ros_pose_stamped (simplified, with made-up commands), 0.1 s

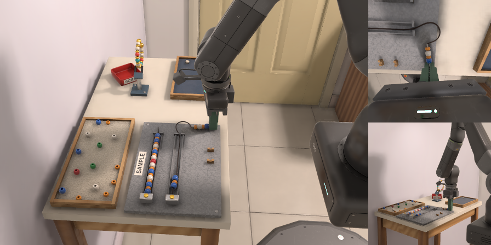R 420 -137 14, 0 0 -100, 13 -99 0, 1. Base. Camera 443 575 637, 6 -75 -66, -100 -7 0
pose: {position: {x: 0.4203, y: -0.1369, z: 0.0138}, orientation: {x: -0.998, y: -0.064, z: 0.001, w: 0.002}}
gripper: {position: 0.0013}
base: {forward: 0.0000, left: 0.0000, turn_left: 0.000}

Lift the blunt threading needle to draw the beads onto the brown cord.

pose: {position: {x: 0.4205, y: -0.1373, z: 0.0240}, orientation: {x: -0.998, y: -0.064, z: 0.000, w: 0.002}}
gripper: {position: 0.0000}
